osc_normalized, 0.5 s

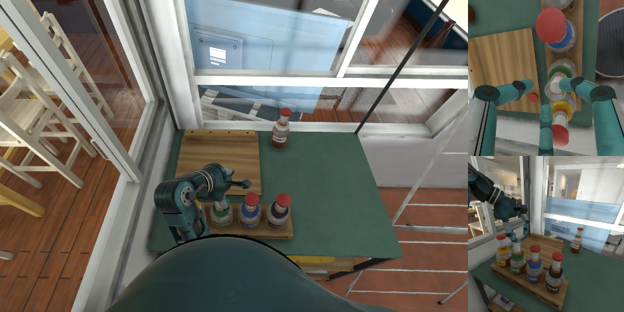R 405 -14 261, 21 -20 -96, -67 69 -29, 43, tips 0 -30 153, 26 15 153, -26 15 153. Base. Head -8 55. Camera 101 -10 880, 57 -8 -82, -14 -99 0

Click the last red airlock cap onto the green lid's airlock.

[0.411, 0.214, 0.027, 0.003, 0.017, -0.020, 0.19, 0.000, -0.032, 0.000, 0.027, 0.016, 0.000, -0.020, 0.013, 0.000, 0.000, 0.000, 0.000, 0.000, 0.000]
